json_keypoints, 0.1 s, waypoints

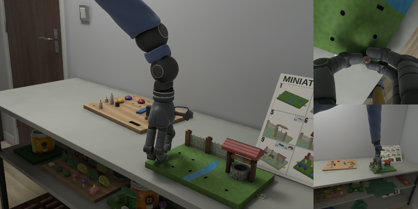R 212 -989 32, 0 1 -100, -100 -9 0, 5, tips 0 -17 159, 15 10 160, -15 11 160. Base. Camera -589 -1389 475, 85 44 -30, 47 -88 2
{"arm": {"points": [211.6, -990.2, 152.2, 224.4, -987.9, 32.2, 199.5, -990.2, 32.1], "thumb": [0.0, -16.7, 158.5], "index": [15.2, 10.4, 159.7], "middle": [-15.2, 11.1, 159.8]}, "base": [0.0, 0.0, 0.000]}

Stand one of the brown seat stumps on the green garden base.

{"arm": {"points": [212.0, -990.7, 150.7, 221.9, -988.5, 30.7, 202.0, -990.5, 30.7], "thumb": [0.0, -12.5, 157.0], "index": [15.2, 6.4, 157.8], "middle": [-15.2, 6.0, 157.1]}, "base": [-0.1, -0.1, -0.001]}
